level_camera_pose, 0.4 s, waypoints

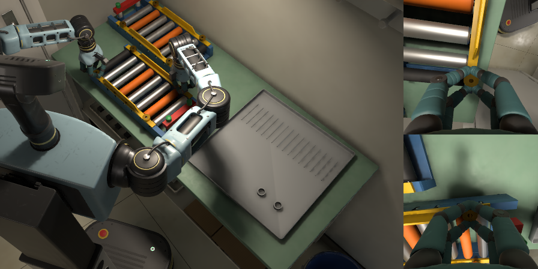R -64 1185 937, 0 100 0, 64 0 -77, 0, tips 20 -3 129, 19 3 129, -19 1 130, -19 -4 129. L -396 1184 1012, 0 100 0, -62 0 -79, 0, tips 19 5 130, 19 -6 131, -19 -4 131, -19 8 131. Base. Camera 1264, 0 85 53, 100 0 0
R484796484500600500564500423000t500500500i500500500m500500500r500500500 L401796503500600500438500421000t500500500i500500500m500500500r500500500 B500500500

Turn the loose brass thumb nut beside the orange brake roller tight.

R484796484500600500580500439019t499486501i500516502m500517501r500486502 L401795503500600500455500411016t499511502i500490501m500486500r500509501
